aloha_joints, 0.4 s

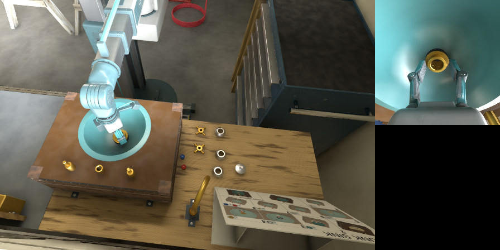R joints 86 91 89 94 0 -91 52, 93 -642 121, 0 0 -100, 66 -75 0, 54. Torso joints 632. Camera 362 -970 823, -3 49 -87, 99 11 3
[1.504, 1.581, 0.089, 0.094, 0.000, -1.580, 0.914, 0.57, 0.632]

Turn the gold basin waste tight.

[1.505, 1.580, 0.089, 0.094, 0.001, -1.580, -0.125, 0.57, 0.632]
